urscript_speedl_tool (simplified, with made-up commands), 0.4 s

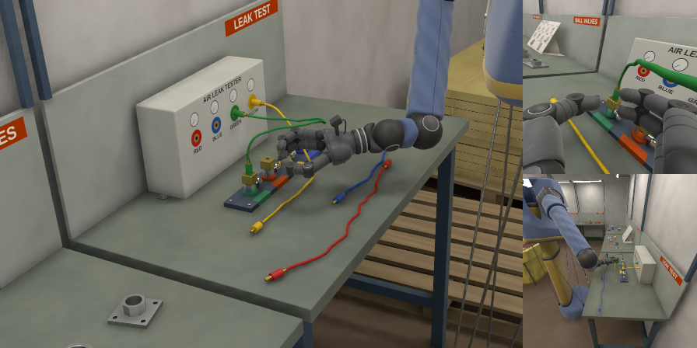R -5 743 1595, -99 11 -13, -15 -17 97, 25, tips 0 -25 158, 15 23 160, -15 23 160. Base. Camera 852, -3 44 90, 100 7 0

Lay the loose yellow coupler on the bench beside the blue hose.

speedl(in_tool([0.064, -0.136, -0.141, 0.10, -0.07, 0.00]), a=5)
rq_move(213)
set_thumb([0.000, 0.000, 0.000])
set_index([0.000, 0.000, 0.000])
set_middle([0.000, 0.000, 0.000])
set_base([0.000, 0.000, 0.000])
